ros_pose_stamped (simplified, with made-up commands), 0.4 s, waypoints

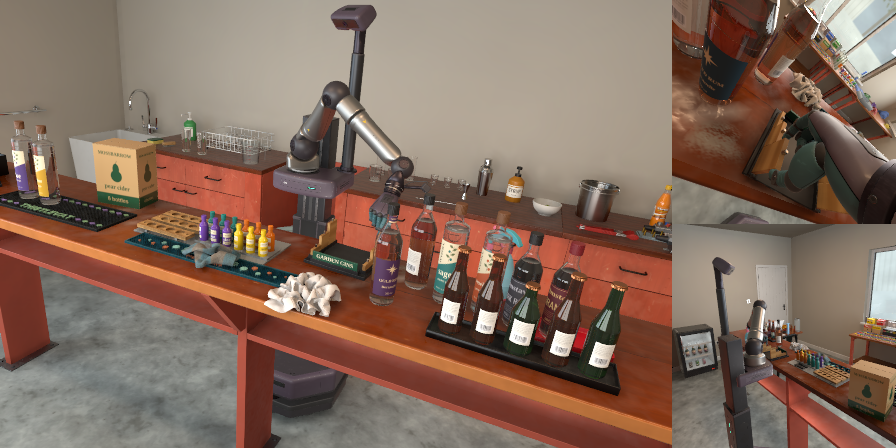R 410 468 100, 0 -6 -100, 100 -10 0, 32, tips 14 14 124, 15 77 125, 6 45 63, -10 43 56, -22 42 50. Base. Camera 1826 819 674, -88 -32 -35, -37 92 9
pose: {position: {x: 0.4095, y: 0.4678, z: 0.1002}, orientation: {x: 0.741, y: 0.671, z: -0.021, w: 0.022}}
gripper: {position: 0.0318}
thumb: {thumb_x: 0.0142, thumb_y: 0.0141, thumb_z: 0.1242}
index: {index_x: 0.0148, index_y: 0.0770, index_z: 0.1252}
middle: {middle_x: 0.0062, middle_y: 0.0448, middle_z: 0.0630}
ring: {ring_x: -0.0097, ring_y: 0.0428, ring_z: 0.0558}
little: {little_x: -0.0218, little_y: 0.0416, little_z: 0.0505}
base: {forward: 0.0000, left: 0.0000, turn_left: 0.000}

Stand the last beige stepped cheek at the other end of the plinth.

pose: {position: {x: 0.4099, y: 0.4677, z: 0.1036}, orientation: {x: 0.741, y: 0.671, z: -0.021, w: 0.022}}
gripper: {position: 0.0304}
thumb: {thumb_x: 0.0141, thumb_y: 0.0126, thumb_z: 0.1242}
index: {index_x: 0.0148, index_y: 0.0776, index_z: 0.1253}
middle: {middle_x: 0.0062, middle_y: 0.0443, middle_z: 0.0636}
ring: {ring_x: -0.0099, ring_y: 0.0430, ring_z: 0.0558}
little: {little_x: -0.0212, little_y: 0.0412, little_z: 0.0508}
base: {forward: 0.0000, left: 0.0001, turn_left: 0.000}
